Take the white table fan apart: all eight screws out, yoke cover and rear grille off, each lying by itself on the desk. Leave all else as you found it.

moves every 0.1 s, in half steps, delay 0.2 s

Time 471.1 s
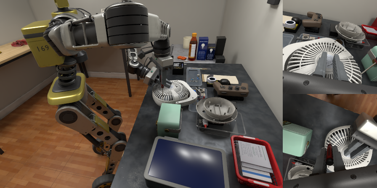C535 R515593401501600500466500594014e491518336 L528609419585538465462500408016e471562505

R500490500 L498492506502500507503
R502470501 L494472515
R503446502 L485468546501496506500
R501440506498504499500 L470486580504492508500
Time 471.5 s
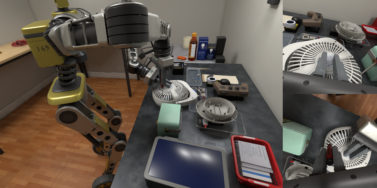C535 R515593401500600500464500593014e491518336 L527609419585540465462500408019e471561506

R500454523498526499500 L462498599503492510500
R497474543499550502500 L461502604503492510500
R496490565500572503500e529474557 L463504605503492510500
R495498576500590500500 L463508602503492510500
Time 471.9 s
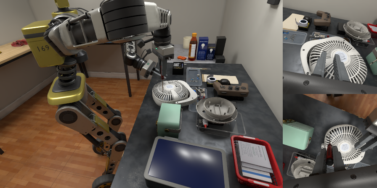C535 R515582403501600500472500596014e490514337 L522604434584545469465500406019e468556519

R494500584500600500500 L467526593504492508500
R495500586501602498500 L476548575502492507500
R495502586501602498500e523482583 L489572544
R495502586501602498500e516478585 L501584518502498501500
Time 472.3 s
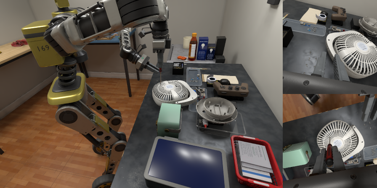C535 R515580419500600499533501594014e497509351 L514607456582551475471500404019e458553536

R496500585502604501500e510480586 L506584502
R496500585502604501500 L507570498
R495500586501602498500 L503542500
R494502584501598498500
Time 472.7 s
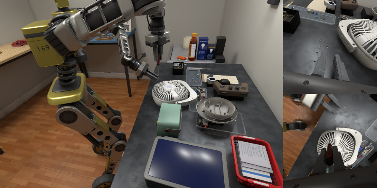C535 R514580438500600499589501545014e501505370 L514623461582553477473500404019e454560536

R494504574500588500500 L500502500
R495512559500574500500
R497536543501554498500e495508549
R498562526501532498500e501522538
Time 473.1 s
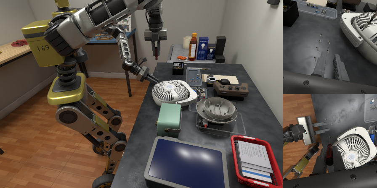C535 R513581455500600500597500476014e501504388 L514629461582553477473500404019e453564534

R500580510500514500500e506536525
R500582503
R500570500
R500554500
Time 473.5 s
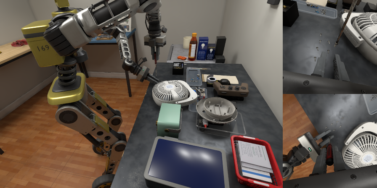C535 R512592462500600499587500450014e501508397 L514629461582553477473500404019e453564534

R500530500
R500510500 L500500500500500500481
hold
hold
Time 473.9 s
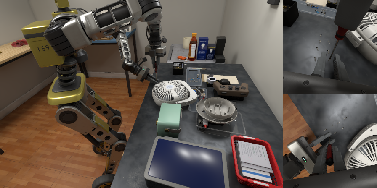C535 R512604462500600500587500450014e502515399 L514629461582553477473500404019e453564534

hold
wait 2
R500466500
R500432500500502500500 L500500500500500503500
R501408498500504500500 L500502500504500515500
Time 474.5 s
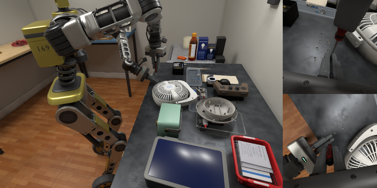C535 R512604462500600500587500451014e502515399 L514628461582553477473500404004e453564534

R499408494500508500500 L500504500507500530500e536452489
R498430486500528500500 L500504500511500541500
R497462475500552500500 L500504500514500548500
R493486462500576500500e488464473 L497504500514500548500
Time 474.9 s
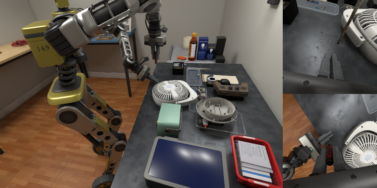C535 R512587461500600500585500448014e500506395 L514629461575562479473500404004e457559534

R495496454502594501500e486462469 L497504500512500544500
R493498450502602501500 L497502500507500533500
R493500450499606502500 L498502499504500521512
R493500450499606502500 L497502500503500510500
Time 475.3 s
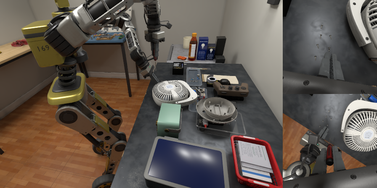C535 R511582454500600500547500412014e498497389 L514630461551585486473500404004e467544527

R491500448499606502500e490482460
R493500447500608500500e500500447
R494502448500606500500e506510442 L498494499500498500500
R495500454500596500500e506514446 L492476501494492495500
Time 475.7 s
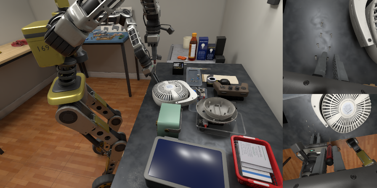C535 R509582443500600500471500404014e495491382 L514630461542590488473500404016e469541524

R495504461499580502500e498504463 L485458504486486489500
R497518475499556502500e498500486 L474452508476476482500
R497530488500532500500e503504502 L468450509468470476500
R498524493500514500500 L463454509465466473500
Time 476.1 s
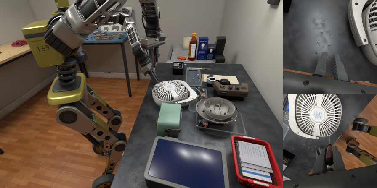C535 R508582434500600500420500440014e495493371 L513626462545588487476498403016e467540528

R500508497 L463454509465466473500
L464452508465466473500
L466454502465466473500
L475460473468468473500
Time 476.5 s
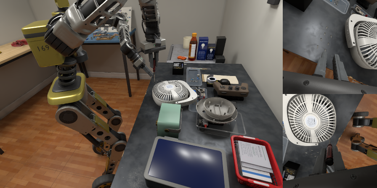C535 R508587431500600500409500459014e495493371 L505615464565573479498474403016e455548541

L485468444473472477500
L500480417478480483500
L511492403484486488500
L515498398489488492500
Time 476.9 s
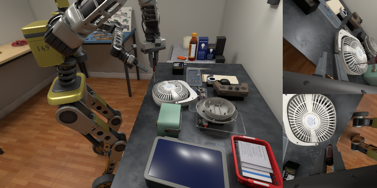C535 R508586431500600500409500458014e495493371 L499606458582555481513451414016e450561539

L514498395490490493500e541546390
L513498397490490493500e532536389
L518498401490490490500
L537502412492492491500
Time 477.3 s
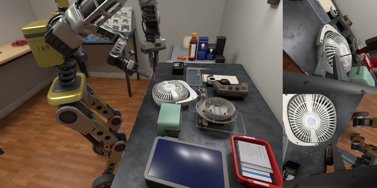C535 R508586431500600500409500458014e495493371 L502604437587547484517442421016e459574518

L553506430494494495500
L556514460
L548522483
L527526498
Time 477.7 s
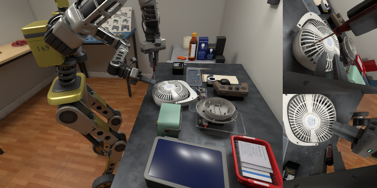C535 R508586431500600500409500458014e495493371 L509605418590541488519436426016e462578497

L509524502
L499518502
L499516502
hold
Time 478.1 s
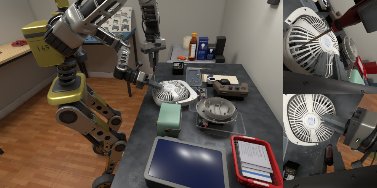C535 R508586431500600500409500458014e495493371 L515608416591540488518435426015e462579494

hold
R503518500
R506532499
R506530499
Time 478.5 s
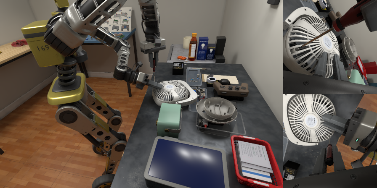C535 R508587431500600500409500458014e495493371 L515609416591539488518435426015e462579494

R503520500
R501516498
R500514500
R500510500
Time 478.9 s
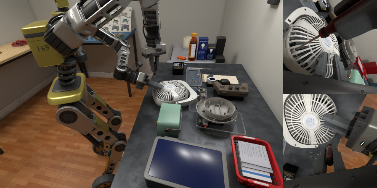C535 R508592431500600500409500458014e497496372 L515609416591539488518435426015e462579494

R501506498
R500508497
R498510499
R498510499
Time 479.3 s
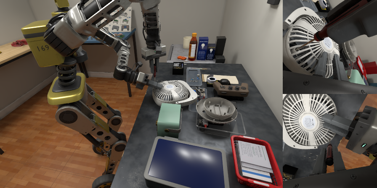C535 R508594431500600500409500458014e498497373 L515609416591539488518435426015e462579494

hold
R500510497
hold
R500510497499492502500
R498510499499450502500e515534481
R497512498499406502500e522560464
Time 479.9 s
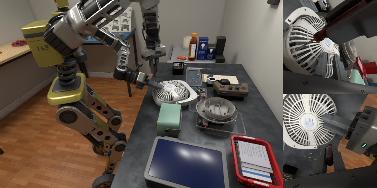C535 R508594431501600500409501458014e498497373 L515609416591539488518435426015e462579494

R497510498500384503500e517554468
R498510496500378503500
R497510498499378502500
R497510498499378502500
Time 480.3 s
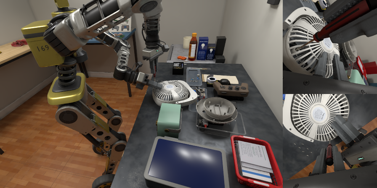C535 R508594431501600500446501416014e501505368 L515609416591539488518435426015e462579494

R500510497499376502500
R500510497499376504500e505518494
R500510497499378504500e504514495
R498510499499378502500e504516495
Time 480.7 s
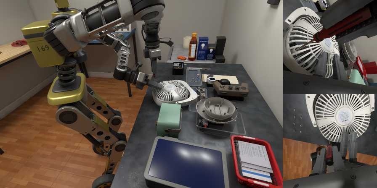C535 R508594431502600500532499405014e502509365 L515609416591539488518435426015e462579494

R497510498499376502500e504516495
R500510497500376503500e503516492
R500510497500378503500
R498510499499378502500
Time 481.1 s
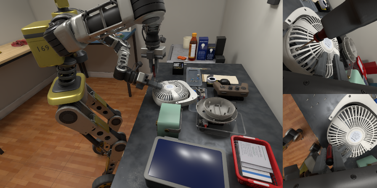C535 R508594431501600500594499466014e502511365 L515609416591539488518435426015e462579494

R498510499499376502500
R498510499498376503500e503512500
R500510497499378504500e501508498
R498510499499378502500
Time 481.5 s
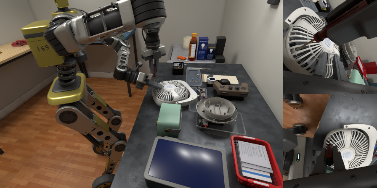C535 R508594431501600500585499552014e502514363 L515609416591539488518435426015e462579494

R498510499499376502500
R498510499499376502500
R498510499498378503500e503512500
R498510499498378503500e503510500
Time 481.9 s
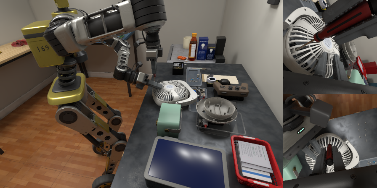C535 R508594431501600500513500599014e503515363 L515609416591539488518435426015e462579494

R498508499499376502500e502508501
R498506499500392503500
R500502500500476503500
R500500500500568503500
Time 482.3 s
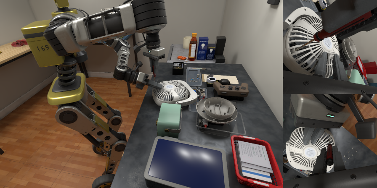C535 R508594431501600500430501572014e503517362 L515609416591539488518435426015e462579494

R500498500500612503500e499490504
R501498498500620503500
R501500498499620502500
R501502498500620500500
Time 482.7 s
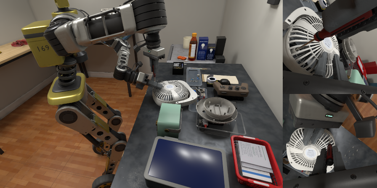C535 R508594431501600500441500581014e503516362 L515609416591539488518435426015e462579494

R500500500500622500500e498488503
R500500500500622500500
R501500498500620500500
R501502498500620500500e498488503
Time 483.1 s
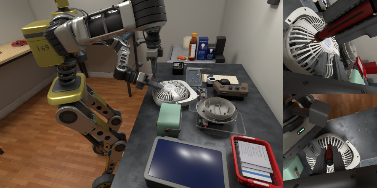C535 R508594431500600500537500593014e503515363 L515609416591539488518435426015e462579494

R500500500500622500500
R502500501500622500500
R501502498500620500500e498488506
R500502500501620498500
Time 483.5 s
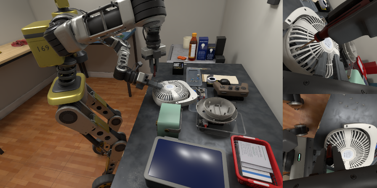C535 R508594431500600500596500529014e502512364 L515609416591539488518435426015e462579494

R500500500500622500500
R500500500500622500500e497484508
R502500501500622500500
R502500501500620500500
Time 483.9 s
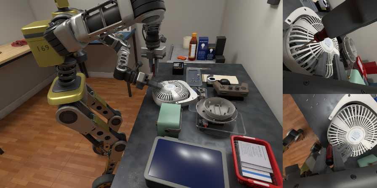C535 R508594431500600500583500444014e502510365 L515609416591539488518435426015e462579494

R502502501500620500500e496482509
R500502500500622500500
R500500500500622500500
R501500498502622501500
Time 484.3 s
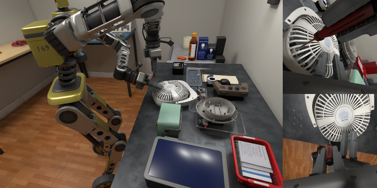C535 R508594431500600500508500400014e501506367 L515609416591539488518435426015e462579494

R503502500502620501500e493478512
R502504501500612500500
R500508500500572500500
R500512497
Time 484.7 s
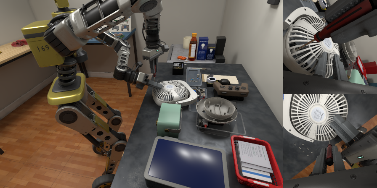C535 R508594431500600500427500432014e500502369 L515609416591539488518435426015e462579494

hold
R500512497499500502500
hold
hold
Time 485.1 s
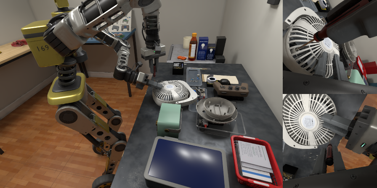C535 R508594431501600500409501459014e499501370 L515609416591539488518435426015e462579494

R501506498
R503500500
hold
R503502500500490500500
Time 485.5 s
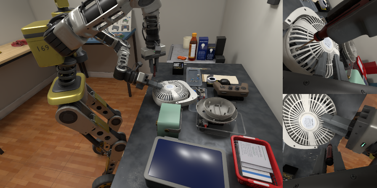C535 R508594431500600500409500459014e499501370 L515609416591539488518435426015e462579494

R498506499500452500500
R497510498500410500500
R497510498500390500500
R497510498500392503500
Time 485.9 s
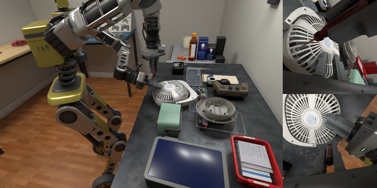C535 R508594431501600500421500439014e500502370 L515609416591539488518435426015e462579494

R500510497500430503500
hold
R498510499
hold
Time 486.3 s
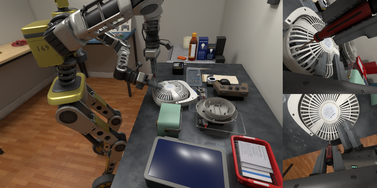C535 R508594431501600500470501404014e501505367 L515609416591539488518435426015e462579494

R498510499499490502500
R498510499499452502500e503506500
R500510497500412503500e504512495
R498510496500394503500
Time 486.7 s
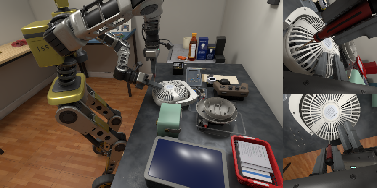C535 R508594431501600500477500403014e501505367 L515609416591539488518435426015e462579494

R498510496499388502500
R498510499499386502500
R500510497499386502500
R500510497500388503500e504516495
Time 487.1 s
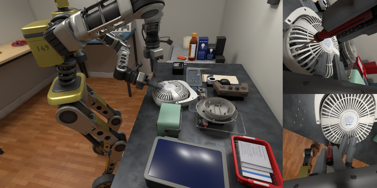C535 R508594431501600500552499414014e501507366 L515609416591539488518435426015e462579494

R500510497500388503500e502514497
R498510499499388502500e504518498
R498510499499386502500e504518495
R498510499499386502500e504516495
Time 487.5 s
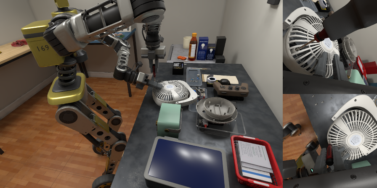C535 R508594430501600500598499479014e502510365 L515609416591539488518435426015e462579494

R500510497500388503500e502512494
R500510497500388503500
R498510499498388503500
R498510499499386502500
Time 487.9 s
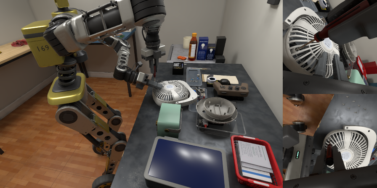C535 R508594431501600500587499549014e502512364 L515609416591539488518435426015e462579494

R498510499499386502500
R498510499499388502500e503512500
R498510499498388503500e503510500
R498510499498386503500e503512500
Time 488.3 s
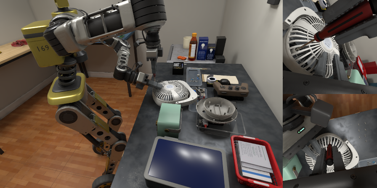C535 R508594431501600500513500599014e503515363 L515609416591539488518435426015e462579494

R498510499499386502500e501510498
R498508499500388503500e501510498
R500506500500404503500e501508498
R501502498500482503500
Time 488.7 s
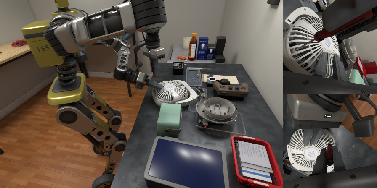C535 R508594431501600500436501577014e503516363 L515609416591539488518435426015e462579494

R501500498500568503500
R501498498500612503500
R501498498499620502500e499490504
R501500498500620500500
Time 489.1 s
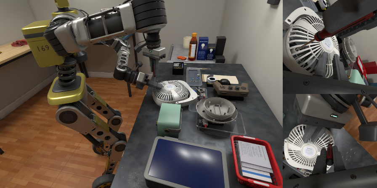C535 R508594431500600500441500581014e503516362 L515609416591539488518435426015e462579494

R503500500500620500500e498486503
R501500498500622500500
R500500500500622500500
R500502500500620500500e498488503
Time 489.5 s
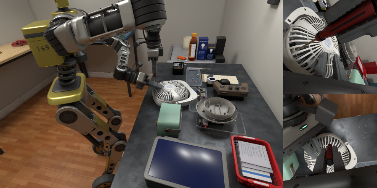C535 R508594430500600500526500597014e502514363 L515609416591539488518435426015e462579494

R500502500500620500500
R500500500500622500500
R500500500500622500500e498486503
R501500498500620500500
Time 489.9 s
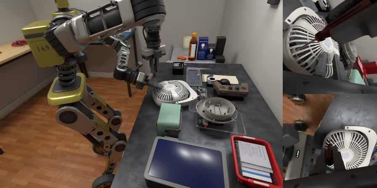C535 R508594430500600500592500540014e502512364 L515609416591539488518435426015e462579494

R501502498500620500500
R502502501500622500500e497482508
R502500501500622500500
R500500500500622500500
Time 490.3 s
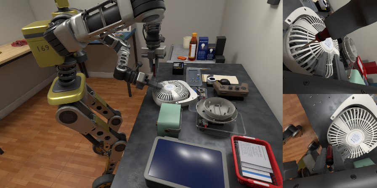C535 R508594430500600500588500453014e502510365 L515609416591539488518435426015e462579494

R500502500500620500500
R502502501500620500500e494480511
R502500501500622500500
R502500501500622500500
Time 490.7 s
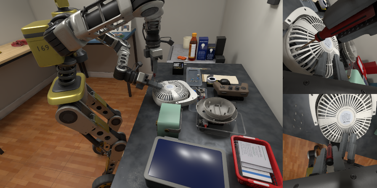C535 R508594431500600500519500402014e501506366 L515609416591539488518435426015e462579494

R501502498500620500500e500498500
R501502498500620500500
R500504500500614500500
R500508500500572500500
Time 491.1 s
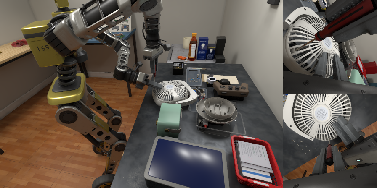C535 R508594431500600500435500424014e500503368 L515609416591539488518435426015e462579494

R498510499500526500500
R497510498
R498510499500500503500
hold
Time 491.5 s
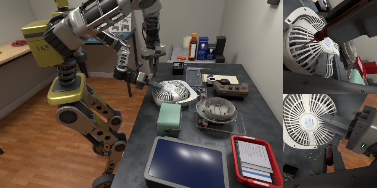C535 R508594431501600500409501459014e500502370 L515609416591539488518435426015e462579494

hold
R497510498500448503500
R497510498499398502500
R497510498499380502500
